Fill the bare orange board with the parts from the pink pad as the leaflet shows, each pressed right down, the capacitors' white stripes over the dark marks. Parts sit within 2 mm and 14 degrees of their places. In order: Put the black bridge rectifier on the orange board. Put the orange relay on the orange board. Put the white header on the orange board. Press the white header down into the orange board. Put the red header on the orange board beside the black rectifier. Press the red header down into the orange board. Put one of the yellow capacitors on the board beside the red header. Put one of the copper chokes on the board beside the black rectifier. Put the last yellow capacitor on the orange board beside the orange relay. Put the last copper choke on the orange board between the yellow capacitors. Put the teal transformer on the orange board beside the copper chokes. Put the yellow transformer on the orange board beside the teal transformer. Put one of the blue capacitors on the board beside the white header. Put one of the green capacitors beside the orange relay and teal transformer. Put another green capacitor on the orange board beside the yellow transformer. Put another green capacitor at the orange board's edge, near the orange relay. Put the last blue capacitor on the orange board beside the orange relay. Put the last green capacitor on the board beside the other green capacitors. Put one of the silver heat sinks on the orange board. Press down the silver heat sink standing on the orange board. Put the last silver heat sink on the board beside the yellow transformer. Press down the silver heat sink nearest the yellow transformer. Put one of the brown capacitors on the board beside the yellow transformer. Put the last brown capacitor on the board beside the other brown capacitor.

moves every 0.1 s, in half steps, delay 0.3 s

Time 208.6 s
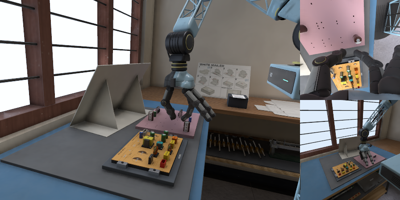C513 R531555443507600496585492448021t500477676i530625657m500521678r470625657e578399501

R554520593501524498500
R540518569501518498500e550506526
R528512545501512498500e533506519
R515506522e514502508
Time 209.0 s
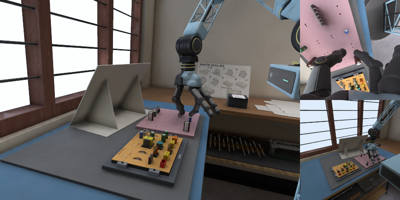C513 R543557463507600495574492433021t500477676i530625657m500521678r470625657e596396508

hold
hold
R500500500500500500500
hold
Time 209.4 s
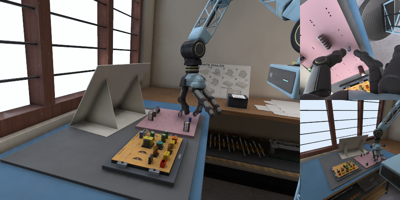C513 R549560474507600494567491426021t500477676i530625657m500521678r470625657e604397512

hold
R499508497
R499518497499500502500
R499524497
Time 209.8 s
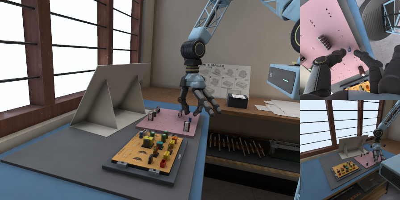C513 R549560474507600494567491426021t500477676i530625657m500521678r470625657e604397512

R499524497
R501518498
R500512500t500502500m500498500
Rt500506500m500495500
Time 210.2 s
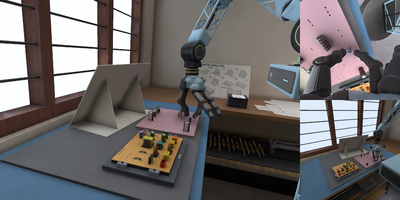C513 R549563474506600493567491426021t500477676i530625657m500521678r470625657e602399513

Rm500495500
Rt500505500m500495500
Rt500503499i500499501m500496499r500499501
Rt500506498i500495504m500491497r500495504
